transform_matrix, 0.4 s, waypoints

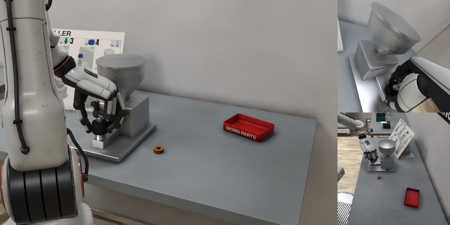R 423 290 83, 0 0 -100, 79 -61 0, 36, tips 20 38 177, 34 95 178, 9 95 177, -14 57 89, -30 56 81. Base. Camera -225 -498 566, 71 58 -40, 64 -77 1
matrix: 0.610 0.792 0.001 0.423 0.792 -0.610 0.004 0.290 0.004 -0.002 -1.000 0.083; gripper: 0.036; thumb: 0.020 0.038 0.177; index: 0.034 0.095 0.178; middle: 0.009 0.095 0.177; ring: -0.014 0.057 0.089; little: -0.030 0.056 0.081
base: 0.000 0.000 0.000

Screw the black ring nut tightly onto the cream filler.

matrix: 0.997 0.082 -0.002 0.424 0.082 -0.997 -0.003 0.289 -0.002 0.003 -1.000 0.084; gripper: 0.021; thumb: 0.023 0.051 0.174; index: 0.033 0.090 0.177; middle: 0.009 0.092 0.176; ring: -0.014 0.058 0.084; little: -0.029 0.058 0.076
